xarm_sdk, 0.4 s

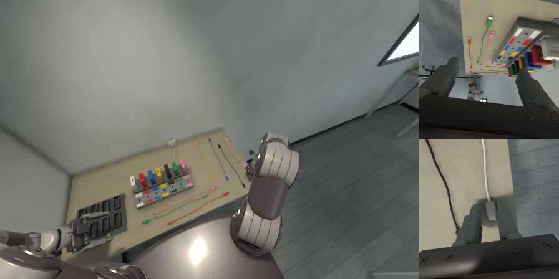R 362 -462 24, 17 0 -99, -1 -100 0, 28. L 321 301 193, 15 -66 -73, 99 8 13, 94. Base. Camera 14 -31 915, 61 -26 -75, -39 -92 0
right.set_servo_cartesian([362.5, -461.7, 23.8, -179.8, -9.9, -0.7])
right.set_gripper_position(252)
left.set_servo_cartesian([321.1, 300.8, 193.2, 169.6, 42.0, 87.9])
left.set_gripper_position(850)
base.move(0.0, 0.0, 0.0)

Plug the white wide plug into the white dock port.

right.set_servo_cartesian([360.3, -463.5, 7.9, -180.0, -10.3, -1.1])
right.set_gripper_position(40)
left.set_servo_cartesian([321.0, 300.9, 193.1, 169.7, 42.0, 87.9])
base.move(-0.1, -0.2, 0.0)
